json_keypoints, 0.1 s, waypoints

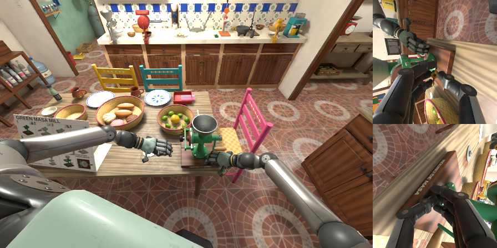R 545 55 46, 11 75 -66, 9 65 75, 0, tips 0 -4 141, 23 2 146, 0 9 148, -23 2 146. L 473 263 125, 32 -79 -52, -20 48 -86, 10, tips 0 14 144, 23 -6 145, 0 -14 147, -23 -7 146. Base. Camera 126 31 781, 63 24 -73, 36 -93 0
{"right": {"points": [532.7, -34.7, 124.5, 544.4, 48.4, 38.1, 546.2, 61.4, 53.2], "thumb": [0.0, -3.6, 141.0], "index": [23.0, 1.9, 145.7], "middle": [0.0, 9.2, 148.5], "ring": [-23.0, 1.7, 145.5]}, "left": {"points": [434.7, 358.6, 187.3, 470.0, 270.5, 112.3, 476.1, 256.1, 138.1], "thumb": [0.0, 14.1, 144.4], "index": [23.0, -5.6, 145.4], "middle": [0.0, -13.8, 147.0], "ring": [-23.0, -7.3, 146.2]}, "base": [0.0, 0.0, 0.000]}

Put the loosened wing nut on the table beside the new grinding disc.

{"right": {"points": [531.8, -38.7, 115.2, 543.1, 45.7, 30.0, 545.1, 58.5, 45.2], "thumb": [0.0, -9.3, 142.9], "index": [23.0, 1.3, 145.7], "middle": [0.0, 6.2, 147.2], "ring": [-23.0, 2.0, 145.7]}, "left": {"points": [446.8, 332.2, 190.4, 455.0, 309.5, 72.4, 462.4, 291.8, 78.0], "thumb": [0.0, 5.1, 140.4], "index": [23.0, -3.3, 144.5], "middle": [0.0, -4.8, 144.0], "ring": [-23.0, -3.3, 145.1]}, "base": [0.0, -0.3, 0.000]}
